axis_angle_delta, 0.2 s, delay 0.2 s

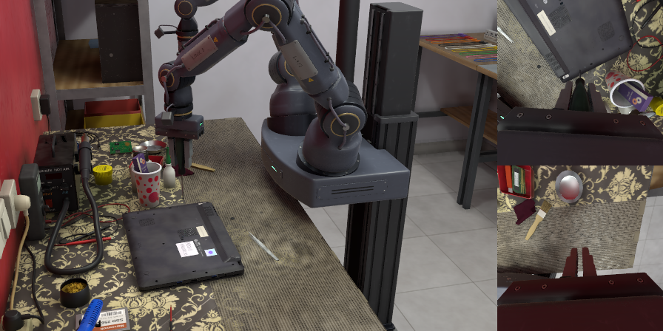R 341 -378 233, 0 0 -100, 0 -100 0, 8. L 431 92 150, -1 0 -100, 87 -50 -1, 26. Base. Camera 588 1452 747, -22 -89 -41, -97 23 1

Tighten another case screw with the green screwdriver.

right position: 0.0 0.0 0.0; gripper: 0.9
left position: 1.1 0.1 0.1; rotation: 0.00 0.00 1.00 50.4; gripper: 0.0
base: 0.0 0.0 0.0
